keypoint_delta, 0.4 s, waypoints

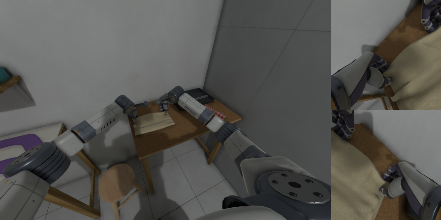R -9 506 601, 0 100 0, -52 0 85, 28, tips 15 23 124, 21 66 125, 4 66 125, -12 66 122, -28 68 109. L -200 505 532, 1 100 1, 20 0 -98, 29, tips 15 -24 124, 21 -70 126, 4 -66 125, -13 -66 122, -28 -70 110. Camera 520, 0 63 78, 100 0 0

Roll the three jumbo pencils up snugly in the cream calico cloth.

R500504501493500511507500488t500507500i500493500m500492500r500490500l500492500 L499505500497500513503501482t500492500i500510499m500508500r500508500l501510500
